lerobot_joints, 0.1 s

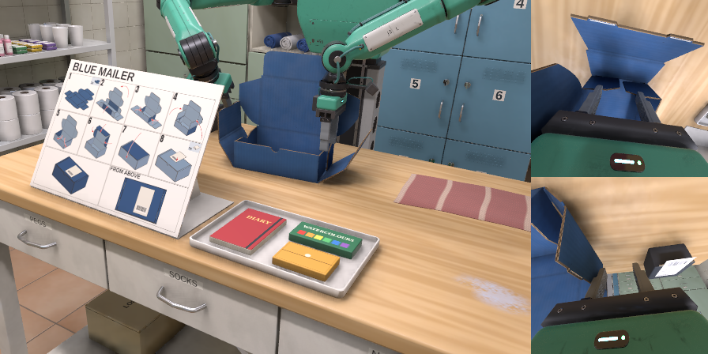R joints 86 31 -104 75 -66 100 41, 570 -208 120, -58 -3 -81, 4 -100 0, 48. L joints 100 24 -124 98 93 -59 -17, 576 105 83, 3 1 -100, 100 3 3, 63. Torso joints 666. Base. Camera 1708 418 468, -85 -36 -39, -41 91 4
{"right_j1.pos": 86.0, "right_j2.pos": 30.6, "right_j3.pos": -104.1, "right_j4.pos": 75.2, "right_j5.pos": -66.0, "right_j6.pos": 100.4, "right_j7.pos": 41.2, "right_grip.pos": 44, "left_j1.pos": 99.8, "left_j2.pos": 24.0, "left_j3.pos": -123.9, "left_j4.pos": 98.2, "left_j5.pos": 93.3, "left_j6.pos": -59.1, "left_j7.pos": -17.1, "left_grip.pos": 57, "t1.pos": 666.2, "forward.pos": 0.0, "left.pos": 0.0, "turn_left.pos": 0.0}

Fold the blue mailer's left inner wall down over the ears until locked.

{"right_j1.pos": 86.3, "right_j2.pos": 27.2, "right_j3.pos": -103.1, "right_j4.pos": 74.6, "right_j5.pos": -64.7, "right_j6.pos": 100.6, "right_j7.pos": 44.3, "right_grip.pos": 44, "left_j1.pos": 98.7, "left_j2.pos": 23.6, "left_j3.pos": -124.6, "left_j4.pos": 97.7, "left_j5.pos": 92.2, "left_j6.pos": -58.0, "left_j7.pos": -16.6, "left_grip.pos": 58, "t1.pos": 665.0, "forward.pos": 0.1, "left.pos": 0.0, "turn_left.pos": 0.0}
